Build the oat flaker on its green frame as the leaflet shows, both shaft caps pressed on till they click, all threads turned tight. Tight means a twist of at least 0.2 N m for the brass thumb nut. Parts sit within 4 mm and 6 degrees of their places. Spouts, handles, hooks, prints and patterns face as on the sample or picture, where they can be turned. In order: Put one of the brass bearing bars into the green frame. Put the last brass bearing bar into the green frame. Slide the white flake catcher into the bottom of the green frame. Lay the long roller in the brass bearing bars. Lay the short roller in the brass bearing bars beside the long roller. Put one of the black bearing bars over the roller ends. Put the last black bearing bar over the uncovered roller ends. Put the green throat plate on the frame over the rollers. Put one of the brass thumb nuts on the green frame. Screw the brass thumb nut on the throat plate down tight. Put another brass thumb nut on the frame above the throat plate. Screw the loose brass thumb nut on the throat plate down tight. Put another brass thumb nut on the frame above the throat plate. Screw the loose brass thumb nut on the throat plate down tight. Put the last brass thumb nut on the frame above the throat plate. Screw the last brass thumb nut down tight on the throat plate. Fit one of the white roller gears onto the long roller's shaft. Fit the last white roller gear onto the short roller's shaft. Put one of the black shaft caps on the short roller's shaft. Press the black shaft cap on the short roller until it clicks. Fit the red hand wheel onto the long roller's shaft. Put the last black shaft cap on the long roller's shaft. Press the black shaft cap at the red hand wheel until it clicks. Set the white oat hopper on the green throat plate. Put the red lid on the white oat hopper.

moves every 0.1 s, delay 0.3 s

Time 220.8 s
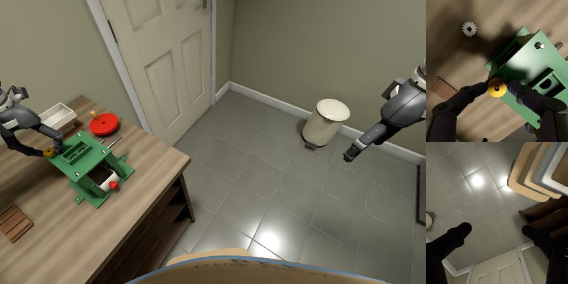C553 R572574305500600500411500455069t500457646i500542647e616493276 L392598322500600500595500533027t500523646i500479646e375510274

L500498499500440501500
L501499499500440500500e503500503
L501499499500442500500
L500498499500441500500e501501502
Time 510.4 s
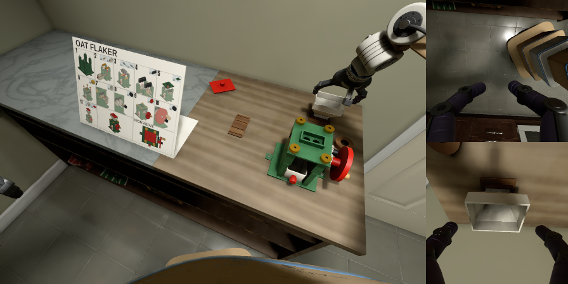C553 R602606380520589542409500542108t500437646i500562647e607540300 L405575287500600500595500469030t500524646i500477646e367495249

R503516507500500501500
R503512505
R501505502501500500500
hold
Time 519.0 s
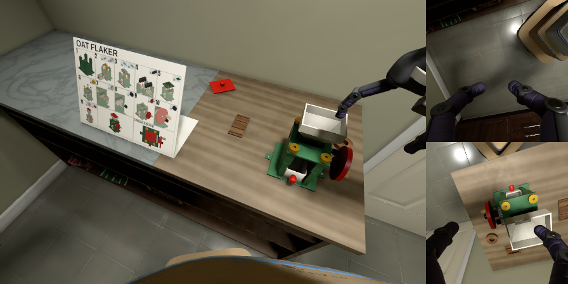C553 R571565307502600505427498568104t500439646i500560647e613486272 L386572290495600502579505439030t500524646i500477646e364496242

hold
hold
hold
hold
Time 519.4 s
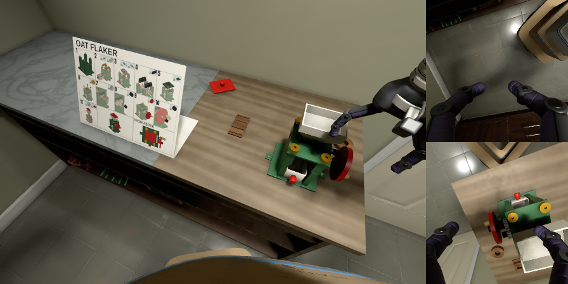C553 R571574305500600500430500571104t500439646i500560647e616493276 L386572289495600502579505439030t500524646i500477646e364496242

hold
B500500498
B500501493
B499502486
B499504478
B499505469
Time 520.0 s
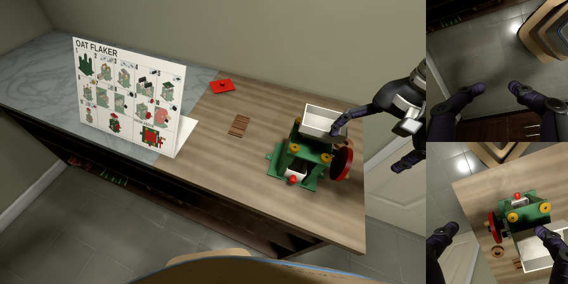C553 R571574305500600500430500571104t500439646i500560647e616493276 L386572289495600502579505439030t500524646i500477646e364496242

B498506462
B498507455
B498509449
B498510441
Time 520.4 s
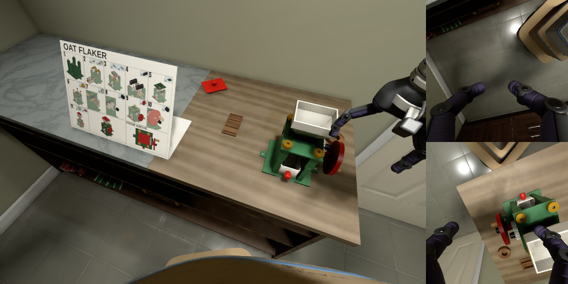C553 R571574305500600500430500571104t500439646i500560647e616493274 L386572289495600502579505439030t500524646i500477646e364496244

R500499499 B497510437
B497511432
B497512426
B497513423
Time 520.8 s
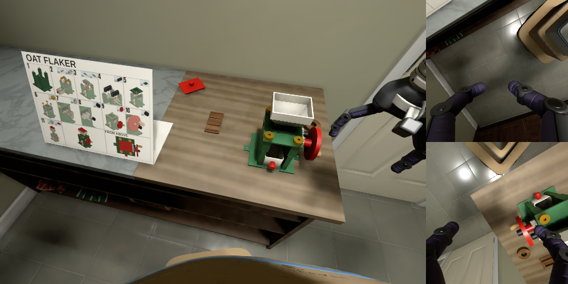C553 R571574305500600500430500571104t500439646i500560647e617493273 L386572289495600502579505439030t500524646i500477646e364496245

B497513419
B497514417
B497514415
B497514415
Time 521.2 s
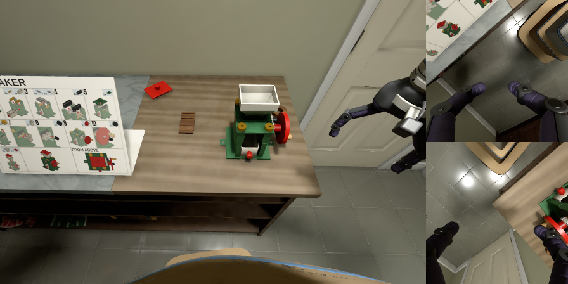C553 R572574305500600500430500571104t500439646i500560647e616493276 L386572289495600502579505439030t500524646i500477646e364496242

B497514413
B497515412
B497514414
B497514417
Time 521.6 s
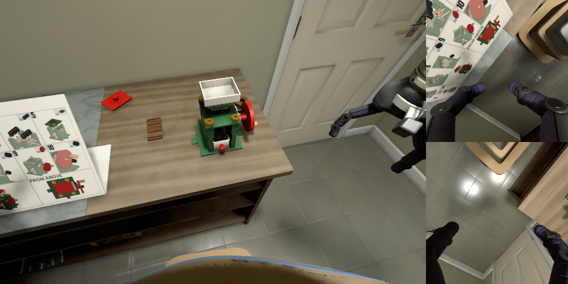C553 R572574305500600500430500571104t500439646i500560647e616493276 L386572289495600502579505439030t500524646i500477646e364496242

B497513419
B497513423
B497512427
B497511431
